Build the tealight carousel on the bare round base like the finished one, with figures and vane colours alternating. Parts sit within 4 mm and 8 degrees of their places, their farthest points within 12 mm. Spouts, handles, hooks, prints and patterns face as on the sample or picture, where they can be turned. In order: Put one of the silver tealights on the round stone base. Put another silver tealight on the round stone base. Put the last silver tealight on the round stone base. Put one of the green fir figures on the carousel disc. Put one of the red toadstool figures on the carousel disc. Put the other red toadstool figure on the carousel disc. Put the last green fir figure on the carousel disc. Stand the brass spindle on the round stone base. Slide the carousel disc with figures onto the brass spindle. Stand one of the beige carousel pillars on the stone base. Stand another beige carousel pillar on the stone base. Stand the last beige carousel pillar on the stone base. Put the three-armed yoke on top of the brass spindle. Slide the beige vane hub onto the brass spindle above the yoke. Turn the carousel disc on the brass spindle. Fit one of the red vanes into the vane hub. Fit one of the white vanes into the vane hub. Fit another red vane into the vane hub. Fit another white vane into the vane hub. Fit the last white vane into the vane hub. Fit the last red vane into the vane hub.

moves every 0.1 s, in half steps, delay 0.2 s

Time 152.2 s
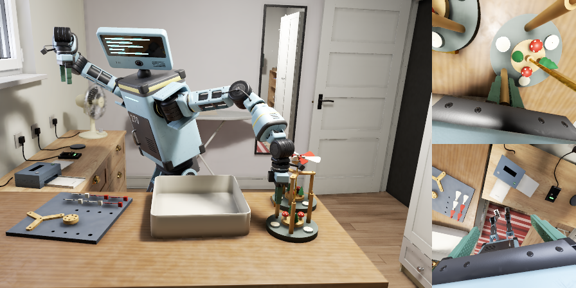C516 R321551673500600500443500582110e309532740 L564649563499600498501498400014e529552618

L500518500
L500520500
L500522500
L500522500
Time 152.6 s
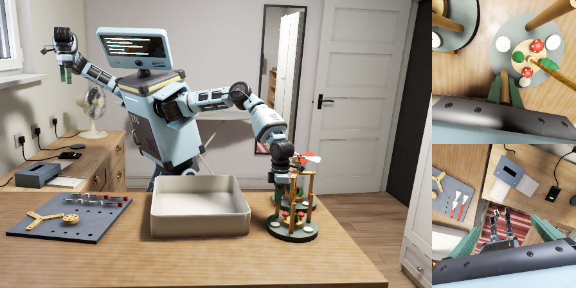C516 R321551674500600500443500582110e309532740 L564650563499600497501497400014e529553618

L500522500
L500522500
hold
hold
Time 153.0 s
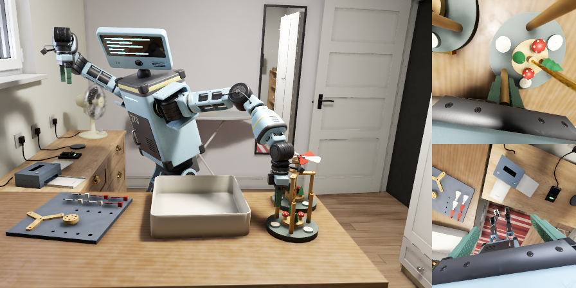C516 R321551674500600500443500582110e309532740 L564652563499600497501497400014e529554618

L500512500
L500502500502502500500e495492492
L500500500e495492492
L500500500502500500515
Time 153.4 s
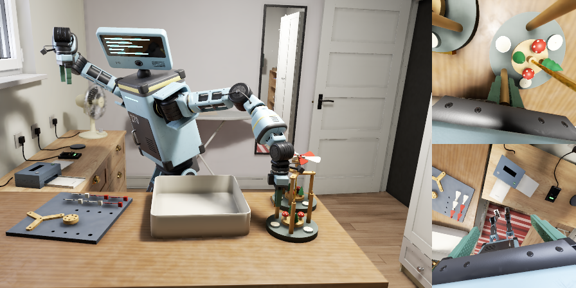C516 R321551674500600500443500582110e309532740 L564652563499600497501497400014e529554618

hold
hold
hold
L498500500
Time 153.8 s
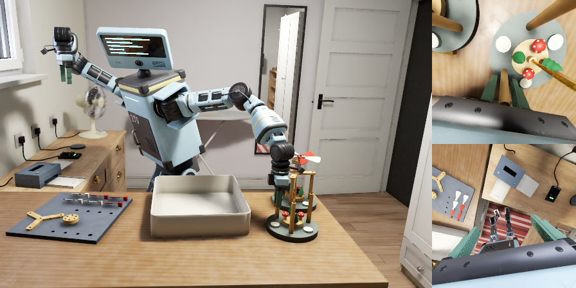C516 R321551673500600500443500582110e309532740 L564652563499600498501498400029e529554617

L488498499
L478494500
L466490502
L462484500
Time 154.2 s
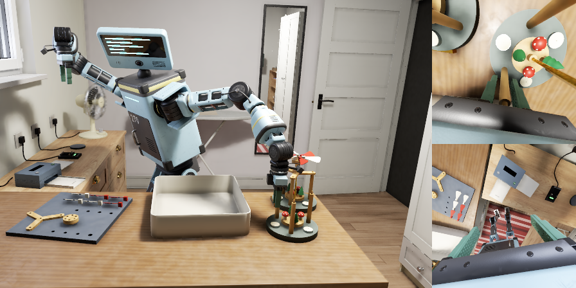C516 R321551673500600500443500582110e309532740 L563652563499600498501498400029e529553617

L466462500500504500500
L464442498500510500500
L437440497500524500500
L405454495500536500510e475438509
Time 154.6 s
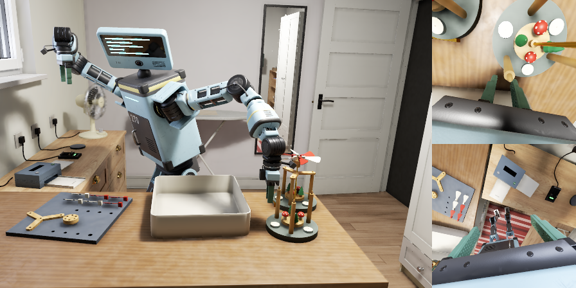C516 R321551673500600500443500582110e309532740 L555645563500600498498498400029e527546618

L384474493500540500500e472446499
L378490491500542500500e473462491
L378500491500544502500e474472485
L378502491500546502500
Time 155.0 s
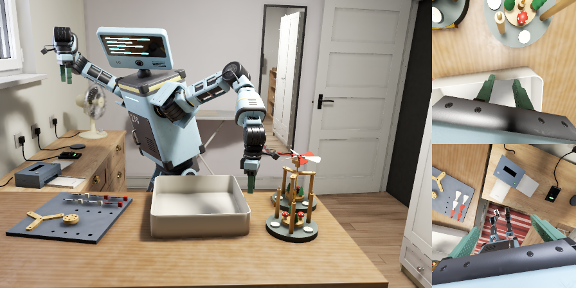C516 R321551673500600500443500582110e309532740 L534637562500600498473498404039e522533620

L379502493500546502500
L379502493500544500500
L378504491500544500500
L376504492500544502500e471498455
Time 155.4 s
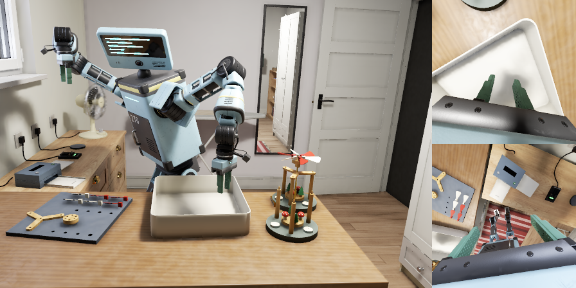C516 R321551673500600500443500582110e309532740 L507637560499600498442498419039e516528616

L378504491500544502500
L379504493500544500500
L377502494500544500500
L378502491500542502500
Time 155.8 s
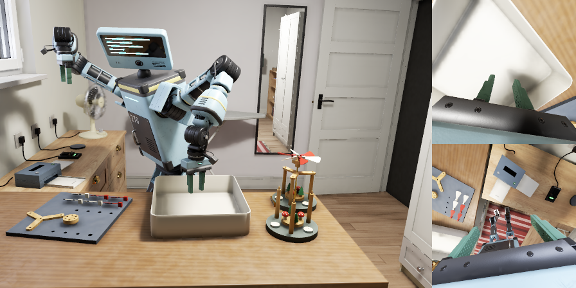C516 R321551673500600500443500582110e309532740 L480637558499600498418498443039e510527606

L378504491500542502500
L378504491500544502500
L378502491500544500500
L380502491500542500500
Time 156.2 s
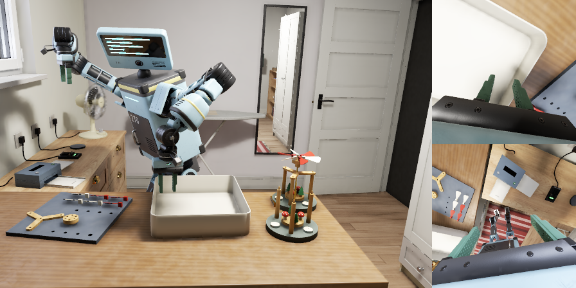C516 R321551673500600500443500582110e309532740 L454638557499600499404499472039e504533594

L399502493500536502500
L419502495500530502500e479586458
L429502496498526500500
L435502495498522500500
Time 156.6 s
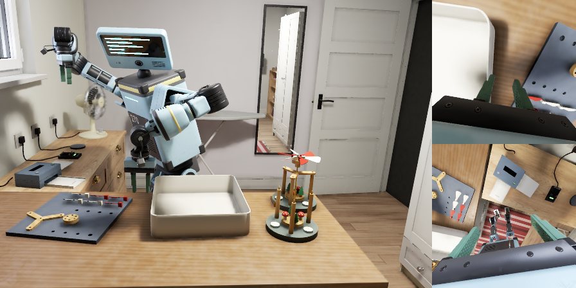C516 R321551673500600500443500582110e309532740 L430638556499600500400499502039e499551581

L443502494500520502500e476656485
L447502496500518502500e459632491
L445500498500518500500
L445500498500520500500
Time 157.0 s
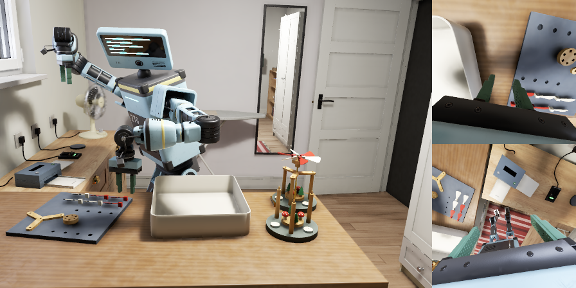C516 R321551673500600500443500582110e309532740 L417638555498600500402498519039e494580575

L425502496500526500500
L397504495498536500500
L379502495498542500500e375534484
L375502494500544500500e381498481
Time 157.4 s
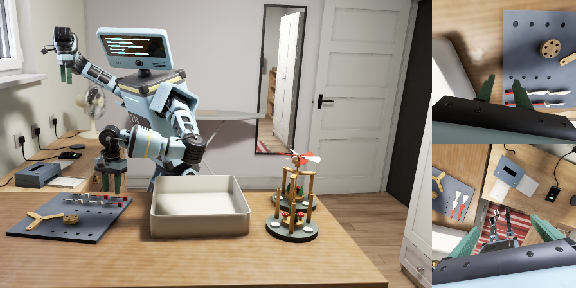C516 R321551673500600500443500582110e309532740 L402638554498600500407498536039e480599573

L376502492500546500500e386478485
L381504493500546500500e385482495
L378504491498544502500
L378514491498542502500
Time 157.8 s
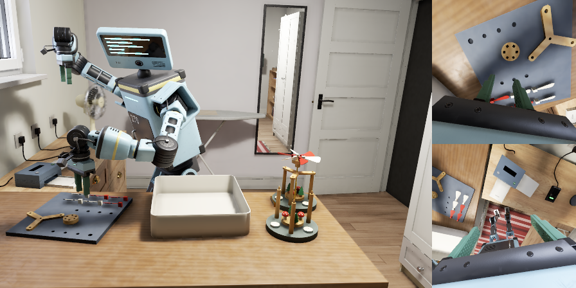C516 R321551673500600500443500582110e309532740 L375639553499600501424499565039e453602569

L388530492500540502500
L405552495500536502500
L435562495500524502500
L468558498498512502500
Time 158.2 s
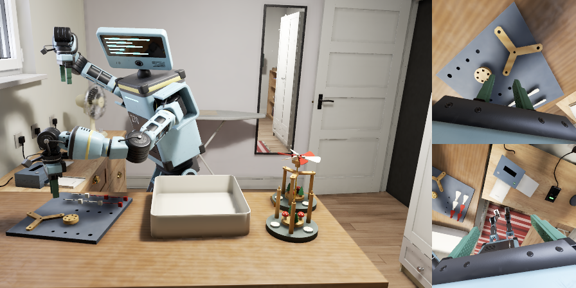C516 R321551673500600500443500582110e309532740 L350643551499600501448499585039e427600573

L492542497
L500520498
hold
L500502500500500500500
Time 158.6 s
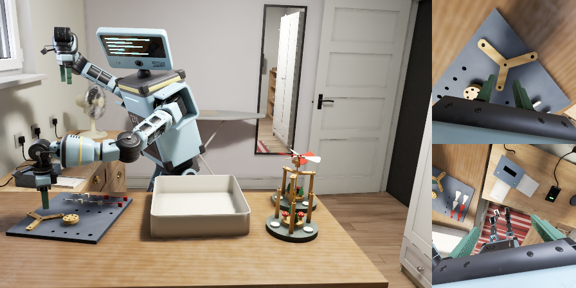C516 R321551673500600500443500582110e309532740 L344653551498600500456499590039e417601578

hold
hold
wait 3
L500514500
L500530500
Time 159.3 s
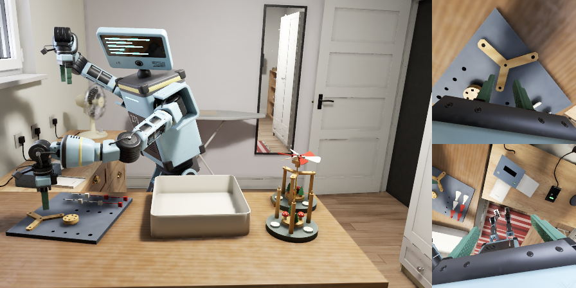C516 R321551673500600500443500582110e309532740 L344653551498600500456499590039e417601578

L502542500
L502546500
L500540500
L500528500
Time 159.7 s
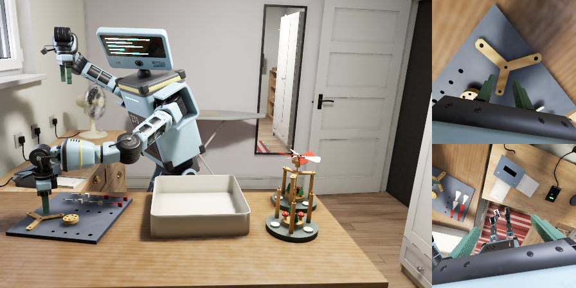C516 R321551673500600500443500582110e309532740 L344658551498600500456499590039e417603579

L500516498500498500500
hold
L500500500500500500500
hold
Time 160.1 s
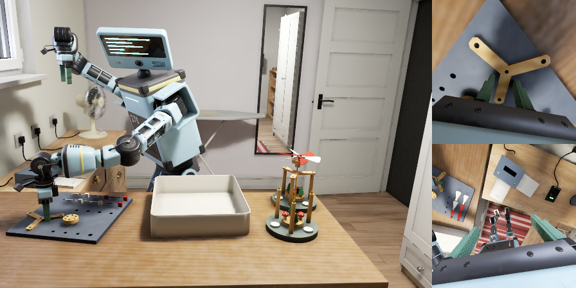C516 R321551673500600500443500582110e309532740 L344665550498600500455499589039e416606581

L500500500500500500461
L500500500
hold
hold
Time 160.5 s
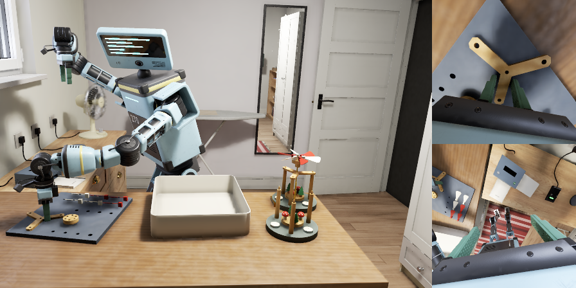C516 R321551673500600500443500582110e309532740 L344665550498600500455499589025e416606581

hold
hold
L510476499500498500500
L526454499500494500500
L558444500500484500500
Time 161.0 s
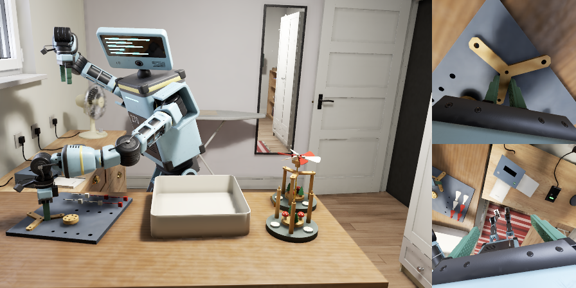C516 R321551673500600500443500582110e309532740 L344665551498600501455499589021e416606581

L591452504502476500500
L611460504502470500500
L621468503502468498500
L625474502502466498500
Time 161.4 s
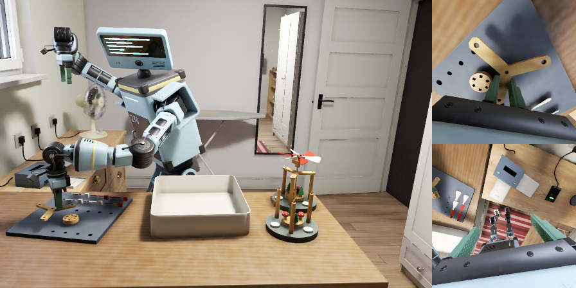C516 R321551673500600500443500582110e309532740 L359654551498600500443499582021e430605574

L623474502502466500500e627472486
L623474504500466500500
L625474504500466500500
L625476504502468500500
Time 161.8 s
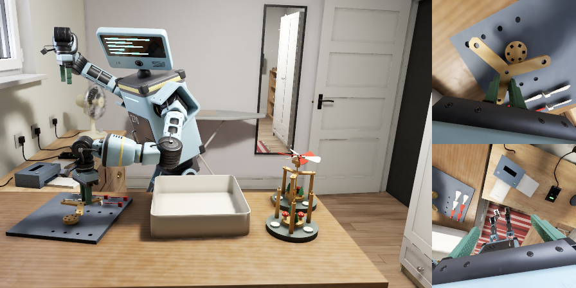C516 R321551673500600500443500582110e309532740 L385648551498600500425499566021e458603570

L625474502502468500500
L625474502502466500500
L625474502502466500500
L623472504502468500500
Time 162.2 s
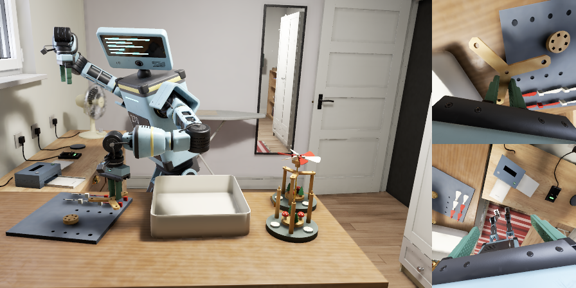C516 R321551673500600500443500582110e309532740 L412642552498600499411499545021e485588571

L623472504502468500500e565358563
L625472502500466500500
L625474500500466500500
L623474502500468498500
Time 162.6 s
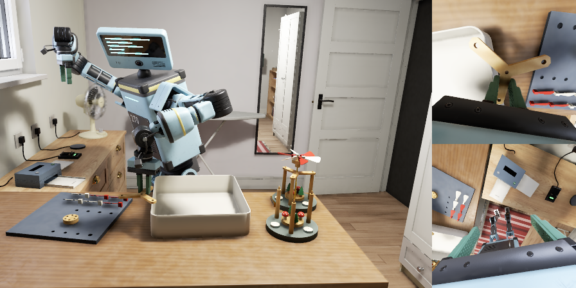C516 R321551673500600500443500582110e309532740 L439637553498600500402498522021e503557582

L623472502500468498500
L623472504500468500500
L623474504502468500500
L623474502502468498500
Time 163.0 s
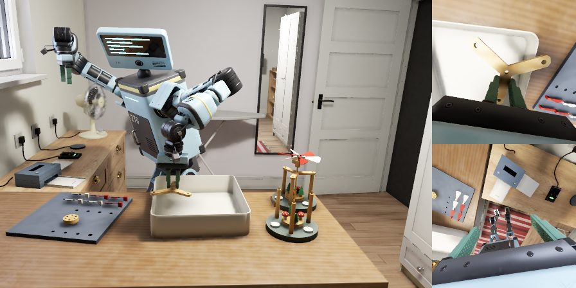C516 R321551673500600500443500582110e309532740 L466631553498600499400498497021e512538599

L623476502500468498500
L619480503500468500500
L607488504500472500500
L579506503500480498500
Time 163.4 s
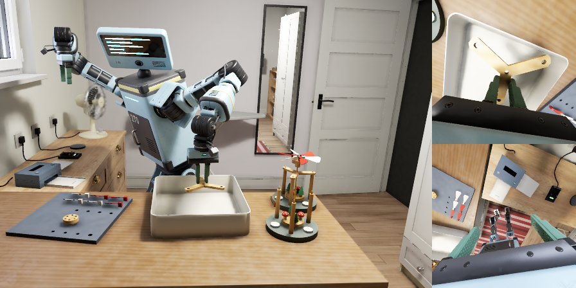C516 R321551673500600500443500582110e309532740 L493626554498600499404498473021e518531614

L546522501500488498500
L520518498500494500500
L506506497500498500500
hold
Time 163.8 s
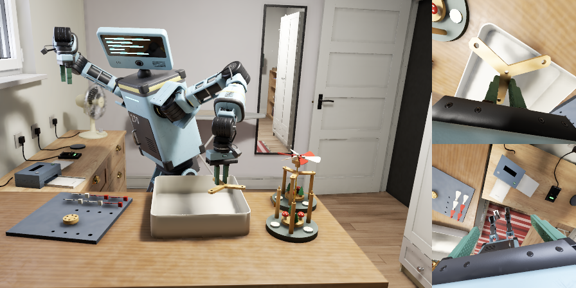C516 R321551673500600500443500582110e309532740 L508628555498600499408498460021e521533620

hold
B496502500
B485508500
B472515500
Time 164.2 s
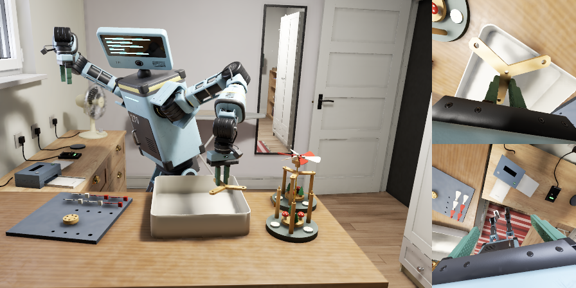C516 R321551673500600500443500582110e309532740 L508628554498600499409498459021e522533619

B465519500
B467518500
B478511500
hold
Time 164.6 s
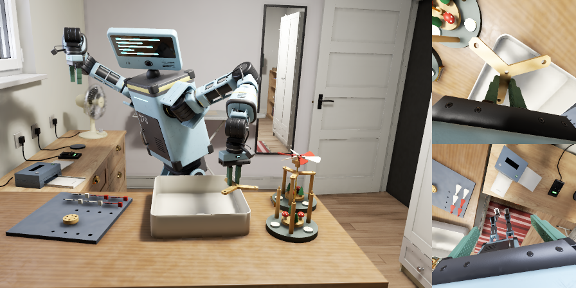C516 R336551675500600500443500582110e321532741 L522628556498600499409498460021e533533621

hold
hold
hold
hold
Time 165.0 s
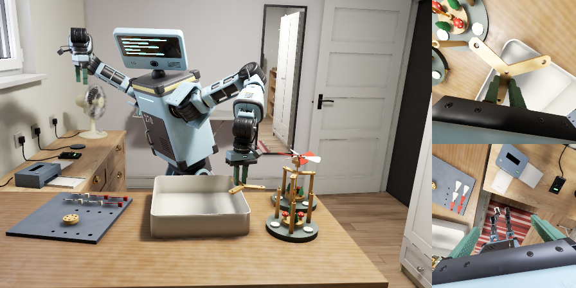C516 R338552676500600500443500582110e327532742 L525628557498600499409498460021e539533622

hold
hold
L496498500
hold
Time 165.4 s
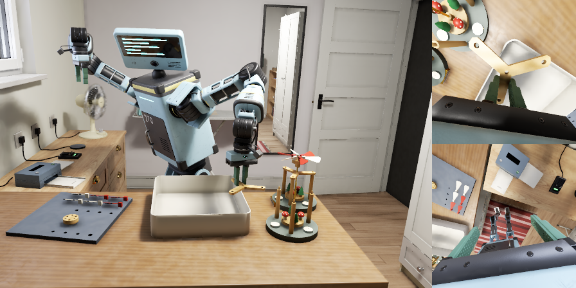C516 R339551676500600500443500582110e327532742 L526628557498600499409498460021e539533622

hold
L514482500500496500500
L532464500500492500500
L563460501500484500500
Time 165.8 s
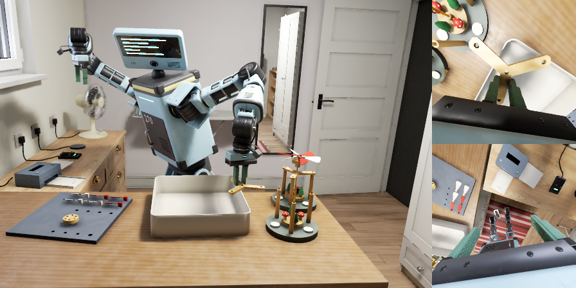C516 R339551676500600500443500582110e327532742 L526628557498600499409498459021e539533622

L587468502500476500500
L603478503500474500500
L605482502500474500500
L603484503500472498500
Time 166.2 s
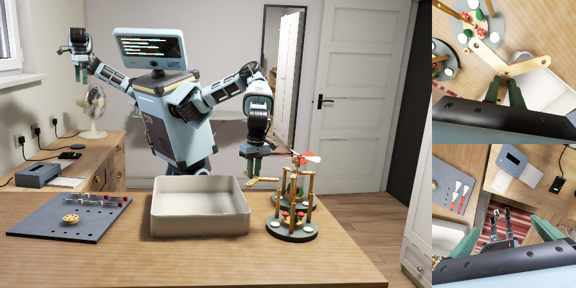C516 R339551676500600500443500582110e327532742 L540620557498600499415497447021e540532627

L595488503502474498500e506514495
L575500502502480498500e505516489
L550510500500488500500e505516491
L524510499500494500500
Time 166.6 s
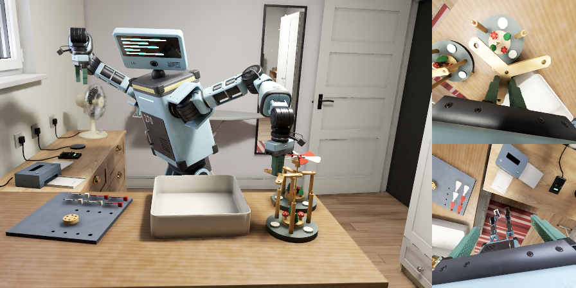C516 R339551676500600500443500582110e327532742 L562618558498600499427498432021e543536628

L506504501
hold
hold
hold
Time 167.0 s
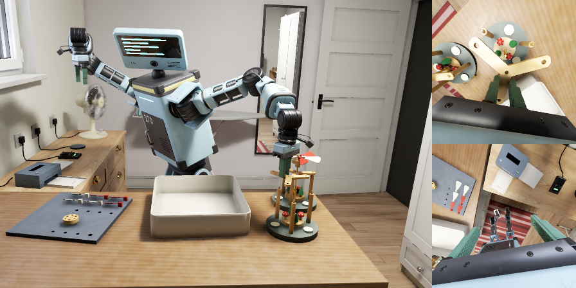C516 R339551676500600500443500582110e327532742 L567619558498600499430498429021e544538627

hold
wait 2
L513502492
L526504485498500498500
L530504483
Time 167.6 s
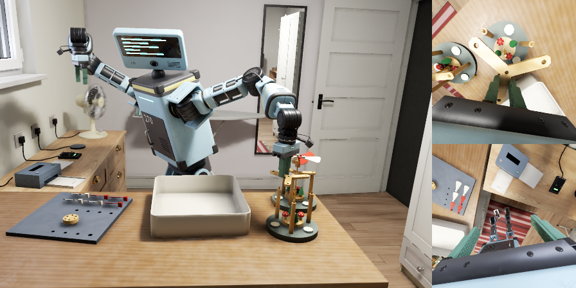C516 R339551676500600500443500582110e327532742 L567619558498600499430498429021e544538627

L526502485
L515502492
hold
hold
